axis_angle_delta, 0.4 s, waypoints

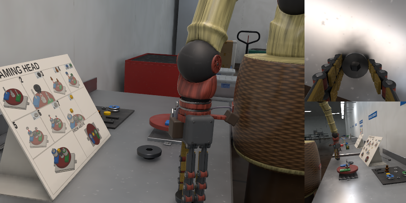R 302 516 29, 0 0 -100, 42 -91 0, 49. Camera 264 1150 373, 19 -95 -23, -98 -20 5

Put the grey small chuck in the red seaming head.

position: 0.7 -2.6 4.4; rotation: 0.67 0.30 -0.68 0.3; gripper: 3.8
